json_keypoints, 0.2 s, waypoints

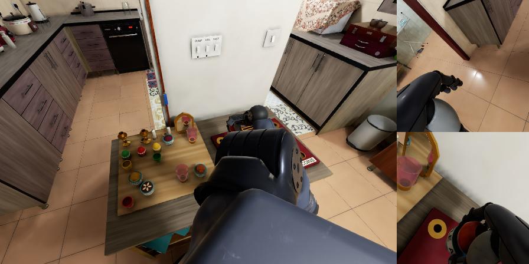R 198 -635 136, 0 1 -100, 74 -67 0, 51, tips 15 14 124, 21 80 125, 4 81 125, -12 74 122, -28 76 109. L 400 340 297, 0 0 -100, -98 -20 0, 96, tips 15 12 123, 21 -106 124, 4 -106 125, -13 -107 122, -28 -104 102. Base. Head -61 47. Camera 88 -70 726, 33 -60 -73, -88 -48 0
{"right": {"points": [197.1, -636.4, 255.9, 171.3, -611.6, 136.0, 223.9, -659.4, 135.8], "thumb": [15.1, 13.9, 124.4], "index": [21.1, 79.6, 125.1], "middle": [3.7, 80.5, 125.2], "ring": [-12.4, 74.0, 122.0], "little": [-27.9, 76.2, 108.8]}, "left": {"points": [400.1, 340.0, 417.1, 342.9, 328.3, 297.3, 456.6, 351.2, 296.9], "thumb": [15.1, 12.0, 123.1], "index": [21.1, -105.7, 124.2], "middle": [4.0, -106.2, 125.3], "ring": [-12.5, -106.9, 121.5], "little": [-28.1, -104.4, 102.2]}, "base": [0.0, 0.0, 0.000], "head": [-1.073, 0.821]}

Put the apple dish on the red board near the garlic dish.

{"right": {"points": [150.4, -659.5, 249.8, 131.6, -637.8, 130.0, 168.4, -680.4, 129.7], "thumb": [16.3, 30.3, 121.5], "index": [20.2, 69.7, 123.6], "middle": [4.0, 73.9, 124.0], "ring": [-12.4, 73.6, 122.0], "little": [-27.8, 76.0, 108.8]}, "left": {"points": [399.9, 340.2, 417.1, 342.7, 328.5, 297.3, 456.4, 351.4, 296.9]}}
